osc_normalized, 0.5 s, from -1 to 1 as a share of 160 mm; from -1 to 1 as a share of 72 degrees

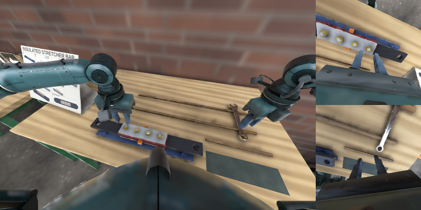R 330 -330 127, 0 0 -100, 26 -97 0, 34. L 352 136 121, 0 0 -100, 14 99 0, 32. Base. Head 0 46. Camera 110 0 454, 70 0 -72, 0 -100 0

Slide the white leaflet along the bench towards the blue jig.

[0.000, 0.000, 0.000, 0.000, 0.000, 0.000, 0.38, 0.000, 0.000, 0.000, 0.000, 0.000, 0.000, 0.42, -0.072, 0.221, 0.000, 0.000, 0.000]
